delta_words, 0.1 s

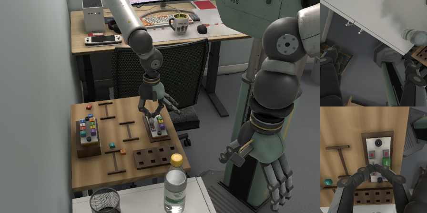R -26 748 944, 0 100 0, 97 0 23, 0, tips 0 -9 145, 23 102 129, 0 6 147, -23 100 132. L 200 534 458, 0 100 0, -65 0 76, 126, tips 0 76 145, 23 -74 147, 0 -74 147, -23 -74 147. Camera 1629, 0 60 80, 100 -1 0

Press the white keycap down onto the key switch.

R left 1 down 5t500507497i500494505m500488494r500493506 L right 0
